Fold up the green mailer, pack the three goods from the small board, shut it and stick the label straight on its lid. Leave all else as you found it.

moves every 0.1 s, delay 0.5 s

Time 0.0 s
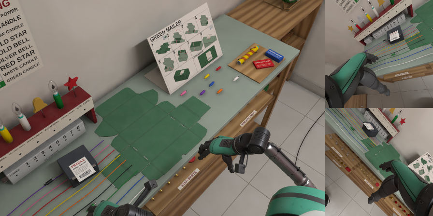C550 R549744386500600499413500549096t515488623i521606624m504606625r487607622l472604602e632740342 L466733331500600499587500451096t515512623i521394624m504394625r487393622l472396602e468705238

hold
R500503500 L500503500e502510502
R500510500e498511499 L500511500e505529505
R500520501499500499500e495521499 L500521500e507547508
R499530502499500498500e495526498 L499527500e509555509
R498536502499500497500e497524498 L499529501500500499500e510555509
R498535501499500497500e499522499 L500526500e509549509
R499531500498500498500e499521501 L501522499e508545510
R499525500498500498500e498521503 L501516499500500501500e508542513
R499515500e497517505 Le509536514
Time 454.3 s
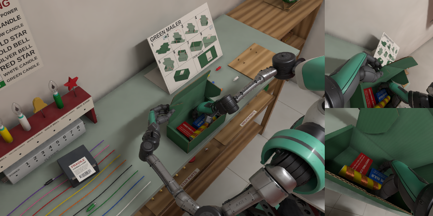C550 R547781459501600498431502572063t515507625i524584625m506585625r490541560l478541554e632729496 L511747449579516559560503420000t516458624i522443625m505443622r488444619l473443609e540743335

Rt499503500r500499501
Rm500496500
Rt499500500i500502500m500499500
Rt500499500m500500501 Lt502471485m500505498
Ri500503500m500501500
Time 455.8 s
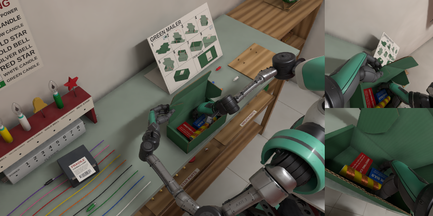C550 R547781459501600498431502572067t515506625i523588625m506588625r490540566l479540559e632729496 L511747449579516559559503420000t516458624i522443625m506443622r488444619l473443609e540743335

R500489500t500499499i500501500m500501500r500500501l500499500
R500491500r500500501
R500494500l500500502
hold
Rt500498500
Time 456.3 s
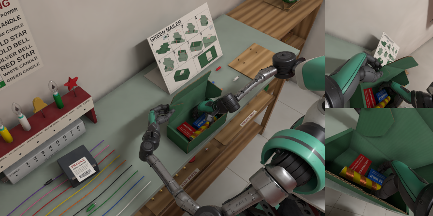C550 R547778459501600498431502572062t515509625i523586625m506586625r490540565l479540558e631727496 L511747449579516559559503420000t516458624i522443625m506443622r488444619l473443609e540743335

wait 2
R498500497499500499500t500507500i500494500m500494500
R496500494498500498500t500513500i500489500m500489500
R495500492498500498500i500488500m500488500
R496500492498499498500t500501500i500497500m500496500
R496501493498499498500t500504500i500498500m500498500r500500499l501500499
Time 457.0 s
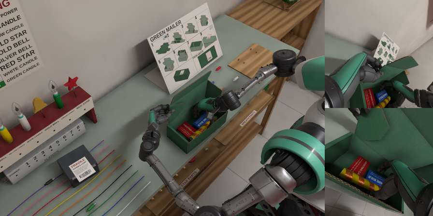C550 R548775459501600498431502572067t515506624i523588625m506588625r490540566l478539559e631726497 L511747449579516559559503420000t516458624i522443625m506443622r488444619l473443609e540743335

R495501493498499498500t500499500i500498500m500498500r500500501l501500500
R495501492498500498500t500503500i500495500m500495500r500500501
R495501493497500498500t501500500i500499500m500499500r500500501
R496500493497499498500t500507499i500498499m500497499r500500499
R496500493498499498500t500501500i500498500m500499500r500500499
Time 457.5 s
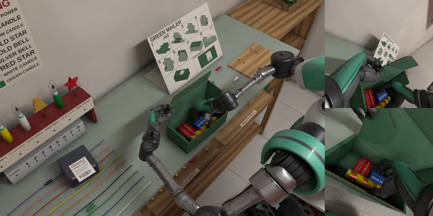C550 R546775456504600496431506572047t515516624i523578625m506578625r490540566l478539559e629726495 L511747449579516559559503420000t516458624i522443625m506443622r488444619l473443609e540743335

R496501492498499498500t500502500i500498500m500498500
R495501492498500498500t500506499i500496500m500496499r500500498l500500499
R495501493498500498500t500501500i501500500m500499500r500500501l500499500
R495501493498500498500t500499500r500500501
R496501493498499498500m500502501r500500501l500500501
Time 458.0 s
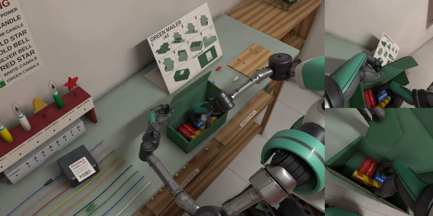C550 R544776451509599491430512571038t515521624i523574625m506574625r490540566l479539559e625727491 L511747449579516559559503420000t516458624i522443625m506443622r488444619l473443609e540743335

R496501493497499498500
R496502493498499498500t500498501
R496503494498500498500
R498504497e497498498
R499505498
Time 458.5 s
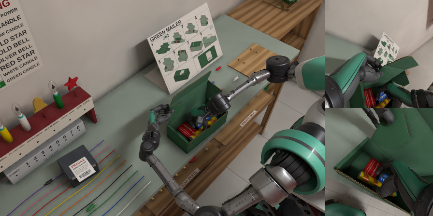C550 R542776448512599488431517570035t515523624i524573625m506572625r490540566l479539559e623727489 L511747449579516559559503420000t516458624i522443625m506443622r488444619l473443609e540743335

R500504500t500498500
hold
hold
hold
Rt500501500i499499500m500499500
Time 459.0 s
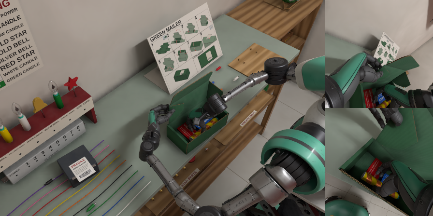C550 R540778445515598485431521569037t515521625i524573625m506573625r490540566l479539560e620727486 L511747449579516559559503420000t516457624i522443625m506443622r488444619l473443609e539743335

Rt501506499i499498500m500497499r500500499l500500499
Rt501511498i499496499m500495498r500500497l500500497
Rt501515497i499494499m500493498l501500497
Rt501513497i500494499m500494499r500500497
Ri500495499r500500497l501501497
R501500500t500507498i500495499
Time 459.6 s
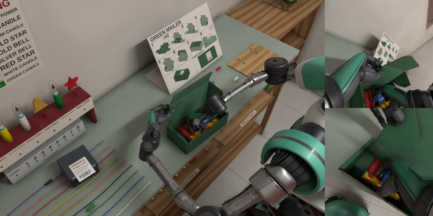C550 R540778445515598485431521569037t515521625i524573625m506573625r490540566l479539560e620728486 L511747449579516559559503420000t516457624i522443625m506443622r488444619l473443609e539743335

R502500499t500504500i500496500r500500497
R503500499t500501500i500498500m500499500r500500497l500500498
R503500499500501500500t500499500i500499500
R502502499m500501500r500501499l500501499
R501503499t501499500i500501500r500502501l500500501
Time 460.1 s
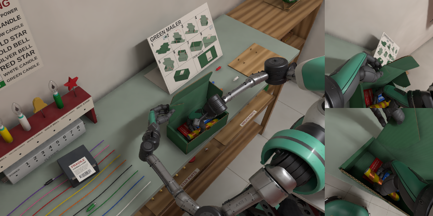C550 R540778445515598485431521569022t516531623i523569625m506567624r490540562l479539556e620728486 L511747448579516559559503420000t516457624i522443625m506443622r488444619l473443609e539743335

R500505499i500500501r500501502l500500502
R500506499m500500501r500500503l500499503
Rt500499501i500499500
R501504499r500500502l501499502
Rr500500502
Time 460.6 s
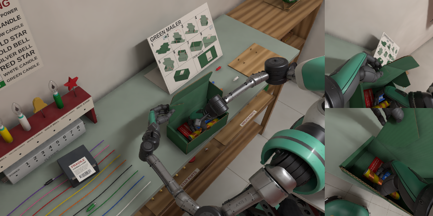C550 R541779445514598485431521570024t515529623i524568625m506567624r490540559l479540553e621728487 L511747449579516559559503420000t516458624i522443625m506443622r488444619l473443609e539743335

Rl500500502
Rt500498500m500501500
Rt500503499i500499500m500499499r500500501l500500501
Rt500507498i500497500m500497499
R502503498t500512497i500495499m500494498r500500497l501500498
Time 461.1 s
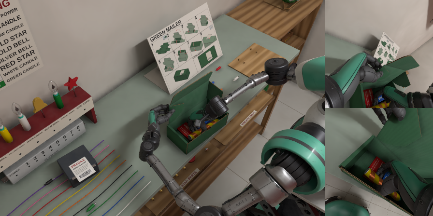C550 R541780445514598485431520570026t516527624i523568625m506568625r490541562l479539556e621728486 L511747448579516559559503420000t516457624i522443625m506443622r488444619l473443609e539743335

Rt501512497i499494499
Rm499494498l501501497
Ri499494499r499500497l501501498
Rl500500498
Rr500500497l500500498
hold
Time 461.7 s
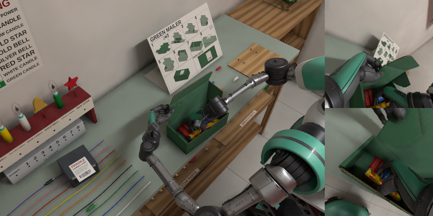C550 R541780445514598485431520570023t515529624i524568625m507567625r490541564l479539558e621729486 L511747448579516559559503420000t516457624i522443625m506443622r488444619l473443609e539743335

Rr500501498l500501498
Lt501471485i497517493m499506497
hold
Rr500501499l500501499
Li501514494m500507497
R501502499
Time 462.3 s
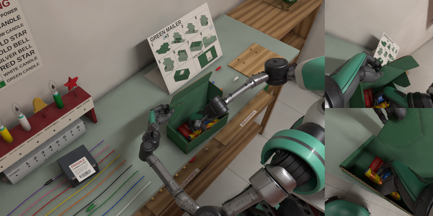C550 R541780445514598485431521570022t515530624i523567625m506566625r490541558l479540553e621729486 L511747448579516559559503420000t516457624i522443625m506443622r488444619l473443609e539743335

R501500499
R501497499 Li499516493m501507496
R501495500
R500493500
R499493501501500499500 Li501514494m500507497
R498492501502500498500
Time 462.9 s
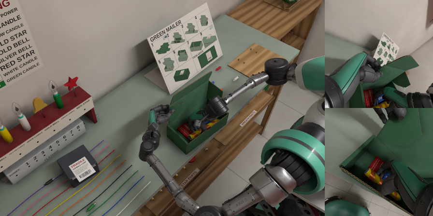C550 R541780445514598485431521570022t515530624i523567625m506566625r490542557l478542551e621729486 L511747449579516559559503420000t515457624i521443625m504443622r488444619l473443609e539743335

R498492501502500497500
R498492500502500497500
R498492500503500497500 Li500515494
R499493501
R500496500501500499500
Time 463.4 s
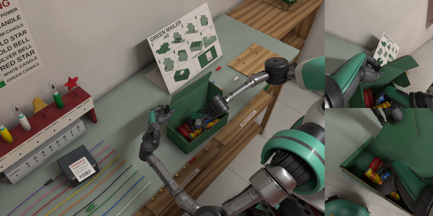C550 R542777445515598485431521570022t515530624i523567625m506566625r490542557l478542551e621728486 L511747449579516559559504420000t515457624i519443625m505443622r488444619l473443609e539743335

Lt501471485i499516493
hold
hold
R497499501504499502500
R495499502508498505500
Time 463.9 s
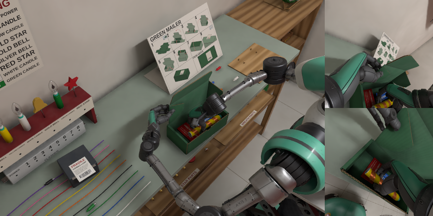C550 R541774445519598489432521570022t515530624i523567625m506566625r490542557l478542551e618725484 L511747449579516559559503420000t515457624i521443625m505443622r488444619l473443609e539743335

R493498502510498506500
R494499502510499506500
R494498501510499506500
R494499501510498507500
R494499502510498507500e496493498
R494499503510498507500e497494498
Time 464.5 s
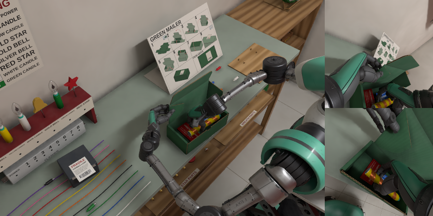C550 R540773446517598495431516571022t515530624i523567625m506566625r490542557l478542551e617724484 L511747449579516559559503420000t516457624i522443625m505443622r488444619l473443609e539743335

R494499502509498507500t500510497r499501499e498502496
R494500502509498507500e500510495
R495501502509498507500e502514496
R494501503509498508500e503515496
R494502503509498508500e504516497
